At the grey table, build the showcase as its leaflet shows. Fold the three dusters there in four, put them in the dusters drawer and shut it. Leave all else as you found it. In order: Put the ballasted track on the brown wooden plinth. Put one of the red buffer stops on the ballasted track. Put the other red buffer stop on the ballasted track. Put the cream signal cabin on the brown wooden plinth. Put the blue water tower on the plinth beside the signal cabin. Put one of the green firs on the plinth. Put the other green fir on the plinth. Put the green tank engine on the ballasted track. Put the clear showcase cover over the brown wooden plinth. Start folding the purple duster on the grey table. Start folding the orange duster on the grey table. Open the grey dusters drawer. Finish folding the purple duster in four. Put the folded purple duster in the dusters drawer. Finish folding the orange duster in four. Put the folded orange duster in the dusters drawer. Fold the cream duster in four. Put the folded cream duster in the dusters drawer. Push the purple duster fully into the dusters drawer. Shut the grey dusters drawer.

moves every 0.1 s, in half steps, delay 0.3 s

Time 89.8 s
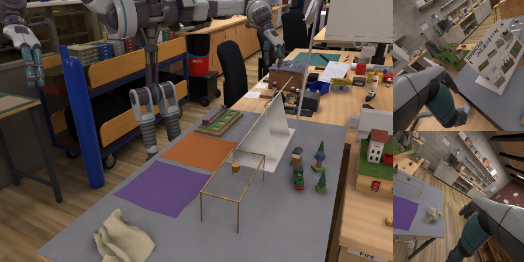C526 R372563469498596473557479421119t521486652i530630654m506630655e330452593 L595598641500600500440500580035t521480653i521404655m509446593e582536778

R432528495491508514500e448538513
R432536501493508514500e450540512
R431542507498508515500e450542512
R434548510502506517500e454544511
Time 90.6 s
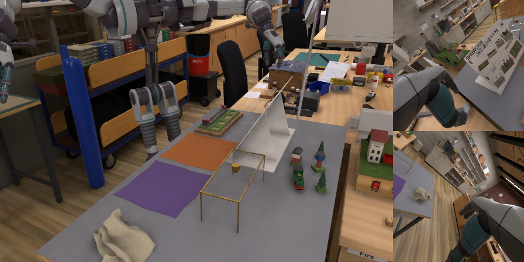C526 R346575468479592466554482418119t521486652i530630654m506630655e311468598 L595598641500600500440500580035t521480653i521404655m509446593e582536778

R452512512506494522500e465536520
R456508514507492520500e467536520
R459508514510490521500e469538519
R465510515512488516500e468540518
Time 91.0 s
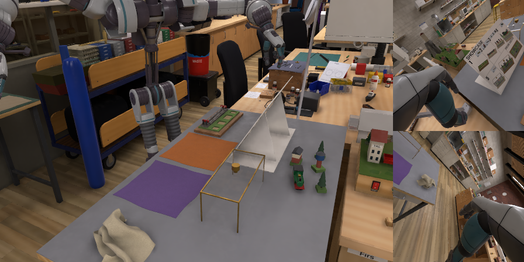C526 R334581471466589469556492418119t521486652i530630654m506630655e303476601 L595598641500600500440500580035t521480653i521404655m509446593e582536778

R470518518515488511500e468546515
R476526518515492505500e468552512
R486536517516494500500e473556505
R493536514516496494500e474556501
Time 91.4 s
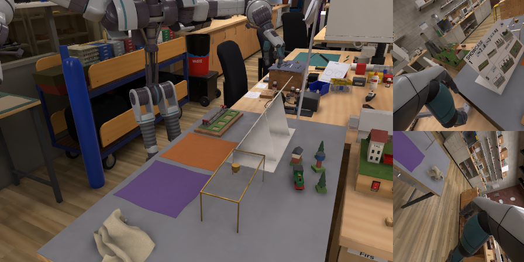C526 R325583475457586473563507423119t521486652i530630654m506630655e296484605 L595598641500600500440500580035t521480653i521404655m509446593e582536778

R503536513518496490500e477558498
R512536514516496488500e482558494
R519538513516494488500e486556491
R525530510515492487500e488552489
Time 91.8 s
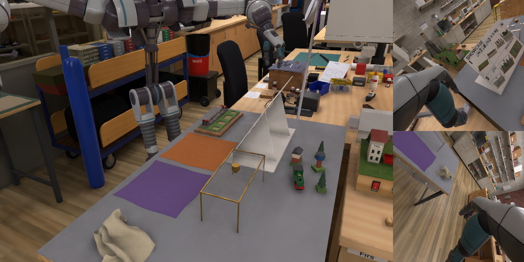C526 R323590479460589480566513426119t521486652i530630654m506630655e291496606 L595598641500600500440500580035t521480653i521404655m509446593e582536778

R529526509514490485500e490550488
R533524508514488485500e494548487
R536522508514486485500e498544483
R539518506512486487500e500540484
